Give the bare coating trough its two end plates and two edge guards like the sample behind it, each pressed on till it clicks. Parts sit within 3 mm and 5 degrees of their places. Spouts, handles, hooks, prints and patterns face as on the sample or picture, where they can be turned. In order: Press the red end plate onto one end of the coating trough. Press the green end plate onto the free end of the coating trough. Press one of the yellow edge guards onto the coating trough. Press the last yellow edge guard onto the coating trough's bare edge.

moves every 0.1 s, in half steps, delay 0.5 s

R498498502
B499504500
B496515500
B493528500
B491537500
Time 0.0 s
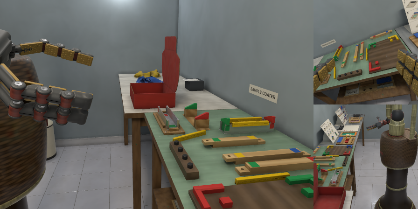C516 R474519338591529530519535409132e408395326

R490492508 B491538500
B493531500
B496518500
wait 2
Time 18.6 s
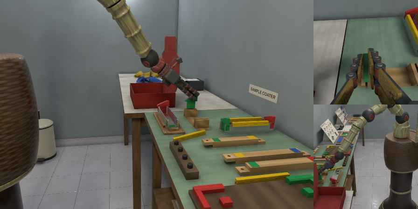C516 R545564522577562514519500402011e436447462

R451506399
R448510401
R451516407
R458518419
R471518438
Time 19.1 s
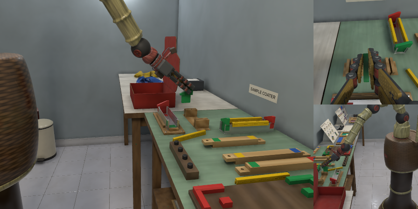C516 R535555503577562515519500402011e427433448

R480512459
R490506479
hold
R498496498
hold
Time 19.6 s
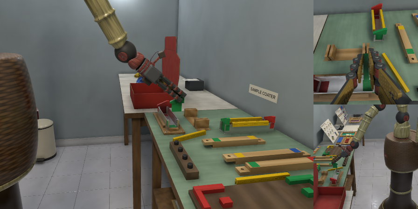C516 R523559479577562515518501402011e417432433

hold
hold
hold
hold
hold
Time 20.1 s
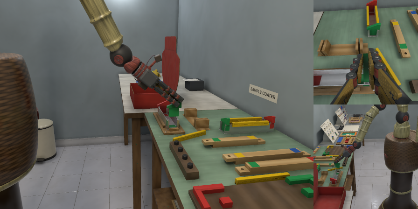C516 R520561474577563514518500402011e417431432

R498504500e512506511
R496512499e517510514
R496516499
R498516498
R498512498
R498512498
R497520497
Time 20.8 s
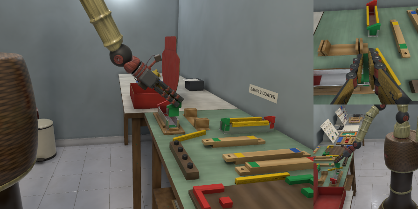C516 R520561474577563514518500402011e417431432

R499526496
R500528498
R498526498
R497522497
R497516495
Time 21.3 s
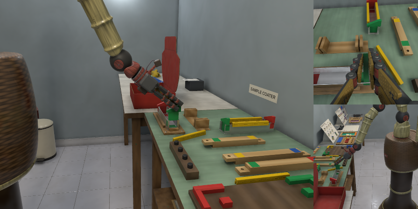C516 R520566474577563514518500402011e419434433

R495518495
R493528494
R493528494498500502500
R493528492
hold
